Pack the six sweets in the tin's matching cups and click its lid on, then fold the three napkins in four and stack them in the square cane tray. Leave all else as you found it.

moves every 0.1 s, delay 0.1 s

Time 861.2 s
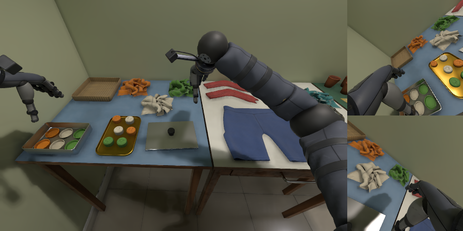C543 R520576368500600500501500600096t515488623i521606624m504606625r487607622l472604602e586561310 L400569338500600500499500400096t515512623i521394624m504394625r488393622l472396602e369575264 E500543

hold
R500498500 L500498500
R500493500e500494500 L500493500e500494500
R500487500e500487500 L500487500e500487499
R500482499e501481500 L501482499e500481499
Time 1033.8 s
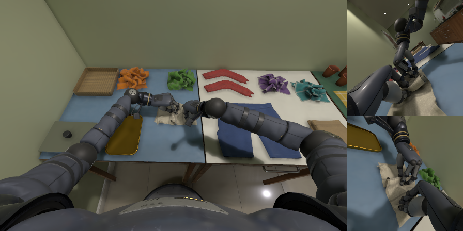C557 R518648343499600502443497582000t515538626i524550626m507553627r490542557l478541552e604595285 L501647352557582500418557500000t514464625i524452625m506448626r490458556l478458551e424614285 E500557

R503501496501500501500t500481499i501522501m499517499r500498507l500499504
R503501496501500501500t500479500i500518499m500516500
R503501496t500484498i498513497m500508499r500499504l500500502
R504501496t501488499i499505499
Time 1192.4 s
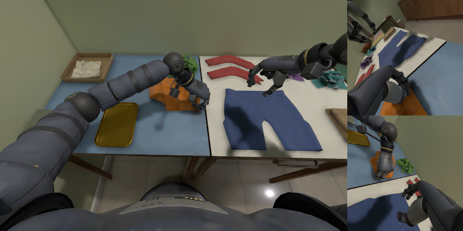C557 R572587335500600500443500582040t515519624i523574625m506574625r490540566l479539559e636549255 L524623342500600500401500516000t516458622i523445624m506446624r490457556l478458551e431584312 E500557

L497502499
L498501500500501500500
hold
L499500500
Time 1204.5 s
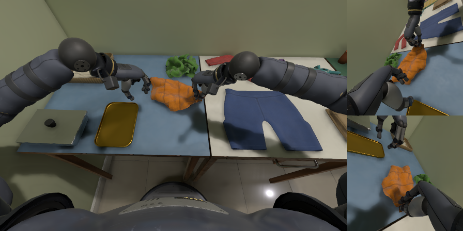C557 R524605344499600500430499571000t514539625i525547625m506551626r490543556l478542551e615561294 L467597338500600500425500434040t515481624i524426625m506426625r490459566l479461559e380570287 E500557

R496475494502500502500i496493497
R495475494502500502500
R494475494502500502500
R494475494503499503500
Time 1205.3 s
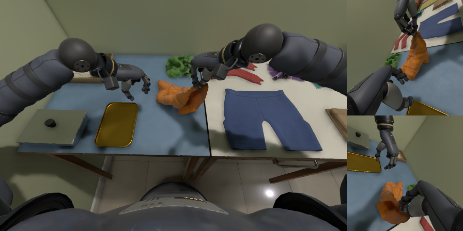C557 R518582338492599508430489571000t514539625i523548625m506551626r490543556l478542551e616553294 L467597338500600500425500434040t515481624i524426625m506426625r490459566l479461559e380570287 E500557

R495475494503500503500
R495476494502500502500
R495479494502500502500
R496484496
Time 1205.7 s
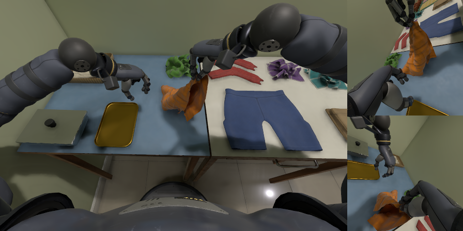C557 R516573336489599511431484570000t514539625i523548625m506551626r490543556l478542551e615549295 L467597338500600500425500434040t515481624i524426625m506426625r490459566l479461559e380570287 E500557

R498490498501500501500
R499494499
hold
hold
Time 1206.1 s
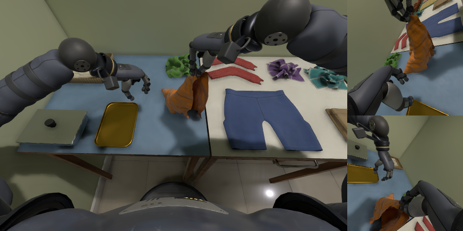C557 R516569336488599512431483570000t514539625i523548625m506551626r490543556l478542551e615548296 L467597338500600500425500434040t515481624i524426625m506426625r490459566l479461559e380570287 E500557

hold
hold
hold
hold
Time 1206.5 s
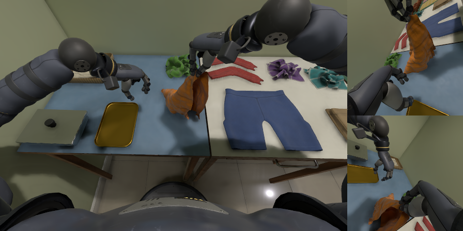C557 R516570336488599512431483570000t514539625i523548625m506551626r490543556l478542551e615548296 L467597338500600500425500434040t515481624i524426625m506426625r490459566l479461559e380570287 E500557

hold
hold
hold
hold
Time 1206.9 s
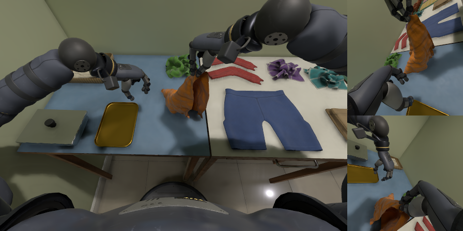C557 R516570336488599512431483570000t514539625i523548625m506551626r490543556l478542551e615548296 L467597338500600500425500434040t515481624i524426625m506426625r490459566l479461559e380570287 E500557

hold
hold
hold
hold
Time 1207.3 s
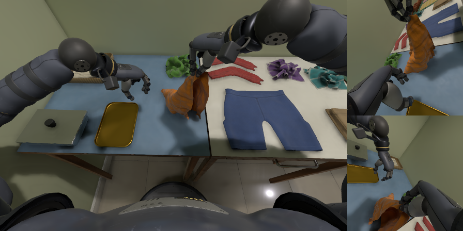C557 R516570336488599512431483570000t514539625i523548625m506551626r490543556l478542551e615548296 L467597338500600500425500434040t515481624i524426625m506426625r490459566l479461559e380570287 E500557

hold
hold
hold
hold
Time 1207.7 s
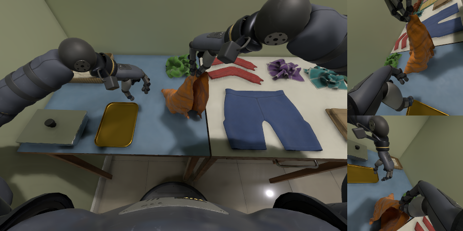C557 R516570336488599512431483570000t514539625i523548625m506551626r490543556l478542551e615548296 L467597338500600500425500434040t515481624i524426625m506426625r490459566l479461559e380570287 E500557

hold
hold
R500497501501501500500
R500495502501503500500
R499491505501506501500
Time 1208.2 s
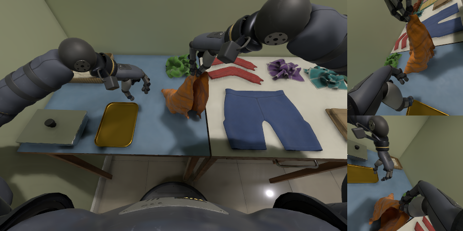C557 R516569336488598513432482571000t514539625i523548625m506551626r490543556l478542551e614547296 L467597338500600500425500434040t515481624i524426625m506426625r490459566l479461559e380570287 E500557

R499487508502509501500
R499484510503512501500
R499482511503514502500
R498481512503514502500
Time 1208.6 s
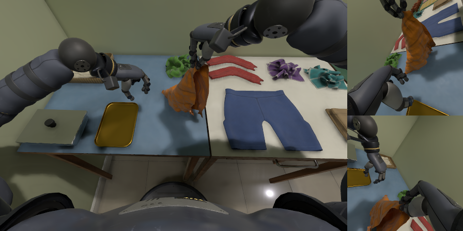C557 R515563340488598518444479580000t514539625i523548625m506551626r490543556l478542551e611544299 L467597338500600500425500434040t515481624i524426625m506426625r490459566l479461559e380570287 E500557

R499481512503514501500e488485509
R499481511503514501500e488483508
R498482511504513501500
R498483510504513501500
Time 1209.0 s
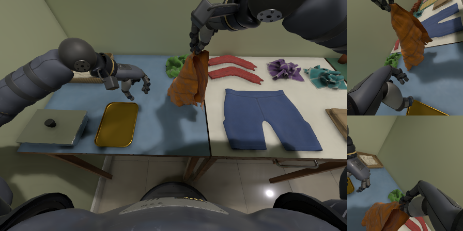C557 R515554345490596525463474589000t514539625i523548625m506551626r490543556l478542551e605537303 L467597338500600500425500434040t515481624i524426625m506426625r490459566l479461559e380570287 E500557

R499484510503514502500i498491496
R499486509503514501500
R499486508503514500500
R499487508503514500500m499491496
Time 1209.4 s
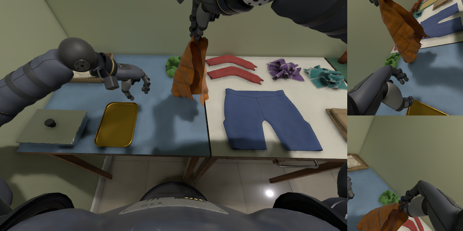C557 R514547350495595531483469593000t515539625i525548625m506551626r490543556l478542551e598531307 L467597338500600500425500434040t515481624i524426625m506426625r490459566l479461559e380570287 E500557

R499488508502514500500i496492497
R499488508502514499500
R499488507503514499500e481483505
R499489506503514499500e483479502
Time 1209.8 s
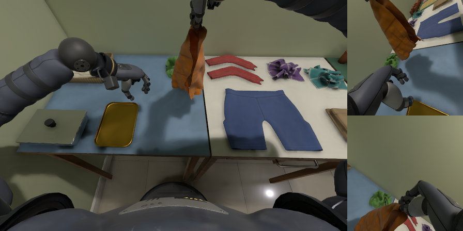C557 R514542354502594534503466594000t514538625i524548625m506550626r490543556l478542551e590525309 L467597338500600500425500434040t515481624i524426625m506426625r490459566l479461559e380570287 E500557

R499490506503514499500e483475499
R499490506502514500500e482474497
R499489507502514500500e482475496
R499489507503514499500e481476495
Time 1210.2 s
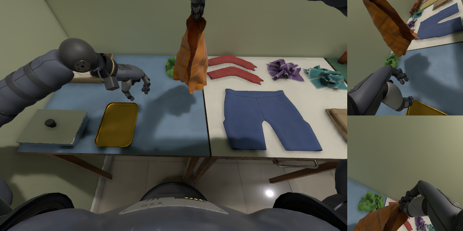C557 R514537357510592537523462590000t514538625i524548625m506550626r490543556l478542551e582514309 L467597338500600500425500434040t515481624i524426625m506426625r490459566l479461559e380570287 E500557

R499490506503513499500e480477495
R499492505502511500500e483482496
R499493505502509500500e486487496
R500495503501506500500e490490496
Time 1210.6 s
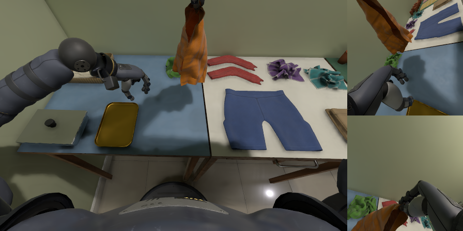C557 R514533360518591537539459582000t515538626i524548625m506550626r490543556l478542551e575506307 L467597338500600500425500434040t515481624i524426625m506426625r490459566l479461559e380570287 E500557

R500497502501503500500e494492496
hold
hold
R500499499500500500500
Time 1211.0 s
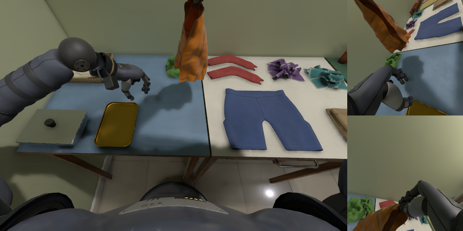C557 R514532361520591538543458580000t515538626i524548625m506550626r490543556l478542551e573504306 L467597338500600500425500434040t515481624i524426625m506426625r490459566l479461559e380570287 E500557

hold
R500500500
hold
hold
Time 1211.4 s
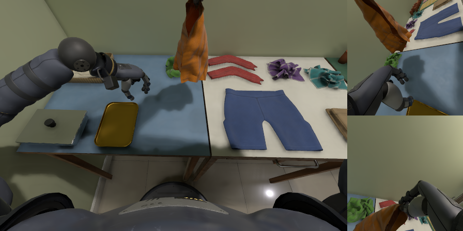C557 R514532360520591538543458580000t515538626i524548625m506550626r490543556l478542551e573504306 L467597338500600500425500434040t515481624i524426625m506426625r490459566l479461559e380570287 E500557

hold
hold
hold
hold
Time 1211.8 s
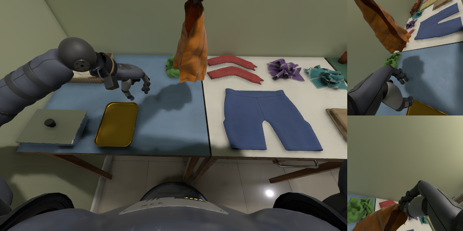C557 R514532360520591538543458580000t515538626i524548625m506550626r490543556l478542551e573504306 L467597338500600500425500434040t515481624i524426625m506426625r490459566l479461559e380570287 E500557

hold
hold
hold
hold
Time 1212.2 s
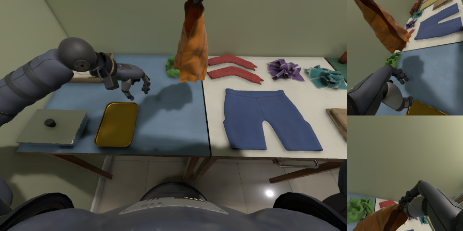C557 R514532360520591538543458580000t515538626i524548625m506550626r490543556l478542551e573504306 L467597338500600500425500434040t515481624i524426625m506426625r490459566l479461559e380570287 E500557

hold
hold
hold
hold
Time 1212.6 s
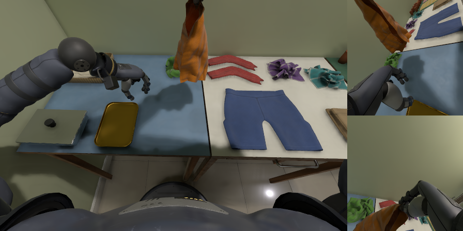C557 R514532360520591538543458580000t515538626i524548625m506550626r490543556l478542551e573504306 L467597338500600500425500434040t515481624i524426625m506426625r490459566l479461559e380570287 E500557

hold
hold
hold
hold
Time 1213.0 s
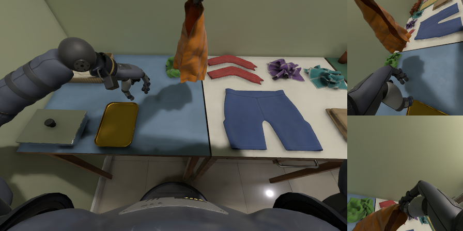C557 R514532360520591538543458580000t515538626i524548625m506550626r490543556l478542551e573504306 L467597338500600500425500434040t515481624i524426625m506426625r490459566l479461559e380570287 E500557

hold
L501498500499498499500t500495500i500505500m500505500
L502497501498497498500t500493499i500503499m500503499r500500499
L503494502497495496500t500497500i500503500m500503500r500501500
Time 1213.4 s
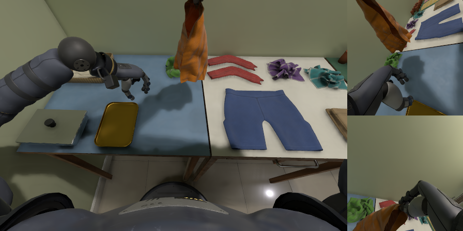C557 R514532360520591538543458580000t515538626i524548625m506550626r490543556l478542551e573504306 L467596338502600498427500432033t515478624i524429625m506429625r490459566l479461559e380570288 E500557

L505491502496492493500t500494499i499503500m500503499
L506489502494490491500t501486497i499507499m500507498r500500497l501499498
L506488502493489491500t500499500i500501500m500501500r500499500l501500500
L507488503494488490500t500504501r500500501l500500501
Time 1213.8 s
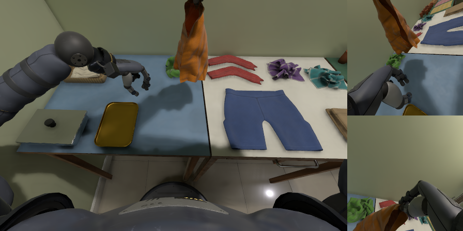C557 R514532360520591538543458580000t515538626i524548625m506550626r490543556l478542551e573504306 L470592339515598491437502422019t516468622i523434624m506434624r490460564l479461558e381570288 E500557

L507488503494488490500r500500502
L507488502493489490500
L507487503493489490500
L508488503493488490500
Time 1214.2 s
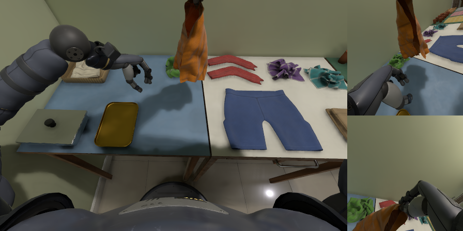C557 R514532360520591538543458580000t515538626i524548625m506550626r490543556l478542551e573504306 L474586340532594485453502412029t515475624i524431625m506431625r490460566l478461560e381571289 E500557

L509489502494488490500
L511491501495489489500
L512492501496490488500
L514492501497490487500
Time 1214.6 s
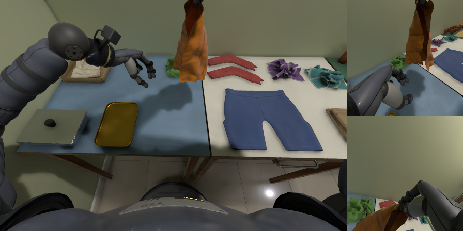C557 R514532360520591538543458580000t515538626i524548625m506550626r490543556l478542551e573504306 L479581341550585485469501405029t515475624i524431625m506431625r490460566l478461560e382573289 E500557

L515493501497490487500e502506499
L517495501497491487500
L518494501498490487500
L518494500498490487500
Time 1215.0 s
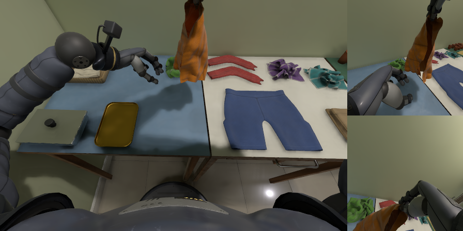C557 R514532360520591538543458580000t515538626i524548625m506550626r490543556l478542551e573504306 L487578342568573491484502401029t515475624i524431625m506431625r490460566l478461560e384577289 E500557

L517495500498491487500
L515496501498492488500
L512496500498493491500
L508497500499496494500
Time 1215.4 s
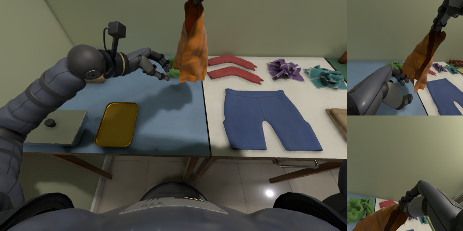C557 R514532360520591538543458580000t515538626i524548625m506550626r490543556l478542551e573504306 L495575342580560498497500400029t515475624i524431625m506431625r490460566l479461560e389584290 E500557

L504499500500498497500
L502500500500499499500
hold
hold
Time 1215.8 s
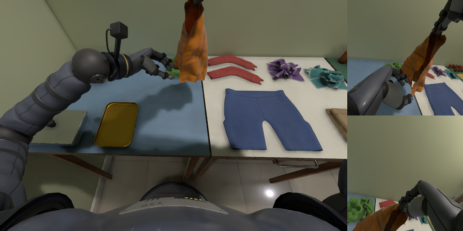C557 R514532360520591538543458580000t515538626i524548625m506550626r490543556l478542551e573504306 L496575342582557499499500400029t515475624i524431625m506431625r490460566l479461560e390585290 E500557

L501501500
L503502500
L505504499
L507506499
L510508499
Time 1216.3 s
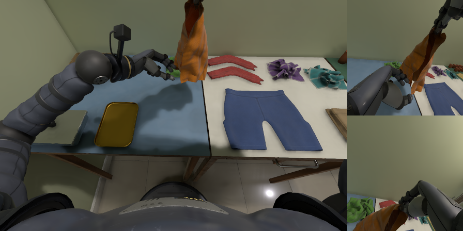C557 R514532360520591538543458580000t515538626i524548625m506550626r490543556l478542551e573504306 L498577342582557499499500400029t515475624i524431625m506431625r490460566l479461560e391586290 E500557

L511508500
L511507500
L512506499
L513505500
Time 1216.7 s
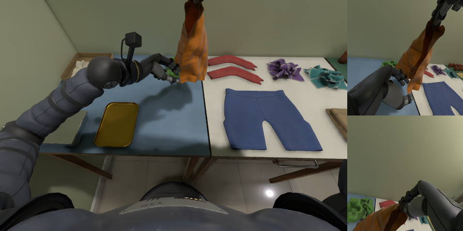C557 R514532360520591538543458580000t515538626i524548625m506550626r490543556l478542551e573504306 L503580342582557499499500400029t515475624i524431625m506431625r490460566l479461560e395590292 E500557

L513504500
L511504500
L509503499
L506501499
